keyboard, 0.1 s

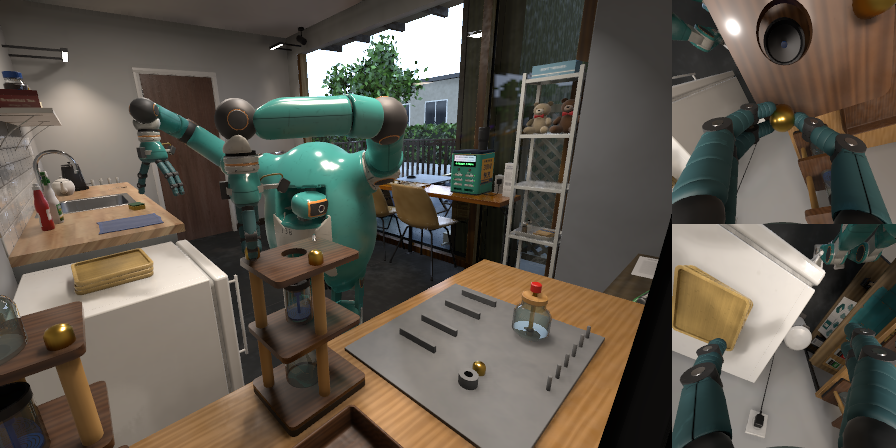R -558 158 1002, 0 100 0, 95 1 -31, 126, tips 0 -75 146, 12 74 147, -12 74 147. L -170 213 583, -1 100 0, 30 0 -95, 18, tips 0 18 145, 12 -17 146, -12 -17 146. Base. Camera 1315, -1 28 96, 100 5 0

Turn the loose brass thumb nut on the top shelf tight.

L> e12 x15
